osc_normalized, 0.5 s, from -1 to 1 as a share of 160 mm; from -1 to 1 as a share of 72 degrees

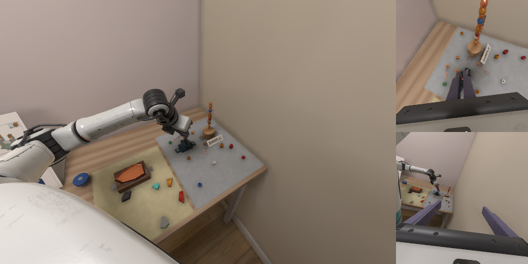R 279 -334 488, 67 66 -34, 74 -62 26, 128. L 525 302 86, 50 1 -87, 3 -100 0, 8. Base. Head 28 43. Camera 144 39 520, 65 34 -68, 46 -89 0

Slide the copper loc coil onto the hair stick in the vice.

[0.000, 0.000, 0.000, 0.000, 0.000, 0.000, -1.00, -0.005, -0.001, -0.003, 0.000, 0.000, 0.000, 0.65, 0.000, 0.000, 0.000, 0.000, 0.000]
